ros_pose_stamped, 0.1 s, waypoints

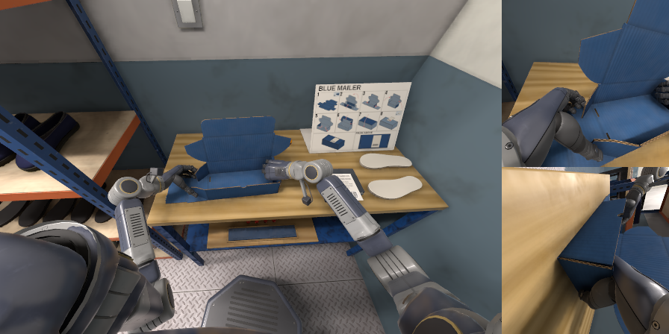R 562 -1 22, 69 11 -72, -23 97 -7, 6, tips 13 36 124, 21 57 124, 4 57 125, -13 56 122, -28 56 110. L 449 290 39, 19 -68 -71, -96 -27 0, 86, tips 14 11 123, 21 -86 125, 4 -92 124, -13 -86 121, -31 -92 108. Base. Camera 104 14 590, 63 11 -77, 17 -99 0
right_pose: {position: {x: 0.5624, y: -0.0009, z: 0.0219}, orientation: {x: -0.121, y: 0.919, z: 0.010, w: 0.376}}
right_gripper: {position: 0.0057}
right_thumb: {thumb_x: 0.0126, thumb_y: 0.0364, thumb_z: 0.1240}
right_index: {index_x: 0.0212, index_y: 0.0573, index_z: 0.1237}
right_middle: {middle_x: 0.0042, middle_y: 0.0569, middle_z: 0.1248}
right_ring: {ring_x: -0.0127, ring_y: 0.0565, ring_z: 0.1215}
right_little: {little_x: -0.0281, little_y: 0.0563, little_z: 0.1096}
left_pose: {position: {x: 0.4491, y: 0.2903, z: 0.0393}, orientation: {x: 0.736, y: -0.558, z: 0.307, w: 0.231}}
left_gripper: {position: 0.0856}
left_thumb: {thumb_x: 0.0137, thumb_y: 0.0113, thumb_z: 0.1230}
left_index: {index_x: 0.0215, index_y: -0.0862, index_z: 0.1246}
left_middle: {middle_x: 0.0037, middle_y: -0.0923, middle_z: 0.1243}
left_ring: {ring_x: -0.0128, ring_y: -0.0861, ring_z: 0.1212}
left_little: {little_x: -0.0308, little_y: -0.0923, little_z: 0.1077}
base: {forward: 0.0000, left: 0.0000, turn_left: 0.000}

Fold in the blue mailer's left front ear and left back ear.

right_pose: {position: {x: 0.5651, y: -0.0008, z: 0.0087}, orientation: {x: -0.122, y: 0.910, z: 0.013, w: 0.395}}
right_gripper: {position: 0.0000}
right_thumb: {thumb_x: 0.0159, thumb_y: 0.0483, thumb_z: 0.1205}
right_index: {index_x: 0.0210, index_y: 0.0553, index_z: 0.1230}
right_middle: {middle_x: 0.0044, middle_y: 0.0537, middle_z: 0.1236}
right_ring: {ring_x: -0.0124, ring_y: 0.0545, ring_z: 0.1204}
right_little: {little_x: -0.0280, little_y: 0.0562, little_z: 0.1096}
left_pose: {position: {x: 0.4505, y: 0.2901, z: 0.0384}, orientation: {x: 0.737, y: -0.557, z: 0.306, w: 0.232}}
left_gripper: {position: 0.0813}
left_thumb: {thumb_x: 0.0145, thumb_y: 0.0103, thumb_z: 0.1232}
left_index: {index_x: 0.0216, index_y: -0.0843, index_z: 0.1246}
left_middle: {middle_x: 0.0037, middle_y: -0.0884, middle_z: 0.1253}
left_ring: {ring_x: -0.0128, ring_y: -0.0812, ring_z: 0.1212}
left_little: {little_x: -0.0308, little_y: -0.0924, little_z: 0.1076}
base: {forward: 0.0001, left: 0.0000, turn_left: 0.000}
